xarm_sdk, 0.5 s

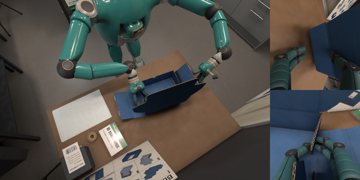R 583 -128 25, 80 4 -59, 2 -100 -3, 0, tips 0 -9 145, 12 10 146, -12 4 145. L 593 163 82, 16 -82 -56, -29 -58 76, 61, tips 0 45 146, 12 -32 146, -12 -33 147. Base. Camera 782 -291 808, -36 18 -92, 42 91 1
right.set_servo_cartesian([582.7, -128.4, 25.3, -177.3, -53.5, -0.8])
right.set_gripper_position(0)
right.move_thumb(0.0, -8.6, 145.4)
right.move_index(11.5, 9.7, 145.8)
right.move_middle(-11.5, 3.6, 145.2)
left.set_servo_cartesian([593.0, 163.2, 81.7, 126.1, -19.0, -2.5])
left.set_gripper_position(409)
left.move_thumb(0.0, 45.1, 146.3)
left.move_index(11.5, -32.5, 146.4)
left.move_middle(-11.5, -32.7, 146.5)
base.move(0.0, 0.0, 0.0)

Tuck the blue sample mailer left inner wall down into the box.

right.set_servo_cartesian([582.2, -126.7, 14.8, -178.9, -53.5, -0.3])
right.move_thumb(0.0, 5.6, 138.5)
right.move_index(11.5, -1.8, 142.2)
right.move_middle(-11.5, -5.4, 141.4)
left.set_servo_cartesian([591.7, 209.0, 68.2, 127.2, -16.9, -1.7])
left.set_gripper_position(360)
left.move_thumb(0.0, 36.9, 146.3)
left.move_index(11.5, -32.8, 146.6)
left.move_middle(-11.5, -33.1, 146.6)
base.move(0.0, 0.1, 0.0)
